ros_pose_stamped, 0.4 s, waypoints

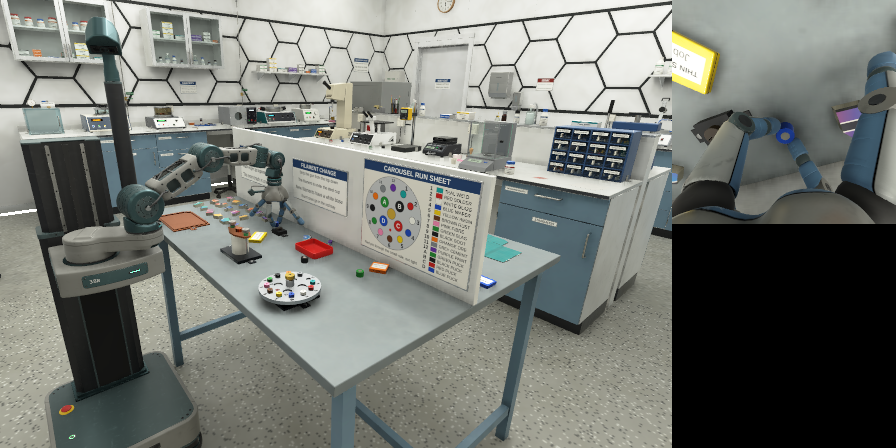R 78 669 872, 1 0 -100, -44 90 0, 22, tips 0 -20 158, 123 0 138, 0 21 158, -125 0 138. Base. Camera 1441 -122 1407, -73 60 -33, 63 78 2
pose: {position: {x: 0.0782, y: 0.6693, z: 0.8723}, orientation: {x: -0.223, y: 0.975, z: 0.001, w: 0.003}}
gripper: {position: 0.0215}
thumb: {thumb_x: 0.0000, thumb_y: -0.0198, thumb_z: 0.1581}
index: {index_x: 0.1230, index_y: 0.0000, index_z: 0.1385}
middle: {middle_x: 0.0000, middle_y: 0.0207, middle_z: 0.1579}
ring: {ring_x: -0.1245, ring_y: 0.0000, ring_z: 0.1376}
base: {forward: 0.0000, left: 0.0000, turn_left: 0.000}

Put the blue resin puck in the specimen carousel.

pose: {position: {x: 0.0782, y: 0.6693, z: 0.8720}, orientation: {x: -0.223, y: 0.975, z: 0.001, w: 0.003}}
gripper: {position: 0.0051}
thumb: {thumb_x: 0.0000, thumb_y: -0.0130, thumb_z: 0.1540}
index: {index_x: 0.1177, index_y: 0.0000, index_z: 0.1433}
middle: {middle_x: 0.0000, middle_y: 0.0093, middle_z: 0.1518}
ring: {ring_x: -0.1184, ring_y: 0.0000, ring_z: 0.1433}
